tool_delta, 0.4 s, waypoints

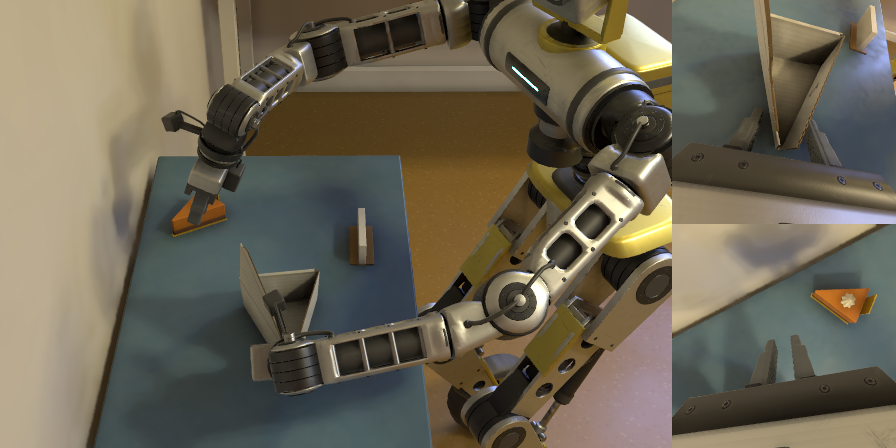R -213 953 1194, -33 94 7, 21 0 98, 20. L -65 1053 983, -9 67 74, 99 0 12, 56. Base. Camera 1835, 0 63 77, 100 0 0

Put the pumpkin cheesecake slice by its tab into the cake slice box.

R552577504488501532500 L500500500 B500500500
